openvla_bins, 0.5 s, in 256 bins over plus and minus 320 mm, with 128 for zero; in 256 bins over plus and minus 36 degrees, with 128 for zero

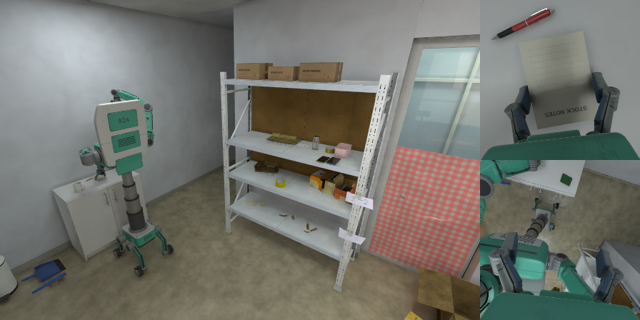R -1279 -498 2433, 1 92 38, 59 -31 74, 116. L -1663 212 2717, -38 73 57, 53 -33 78, 96. Base. Camera 1269, -1 -92 -39

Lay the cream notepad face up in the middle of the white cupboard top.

128 128 128 128 128 128 255 128 128 127 128 129 129 190 128 128 128
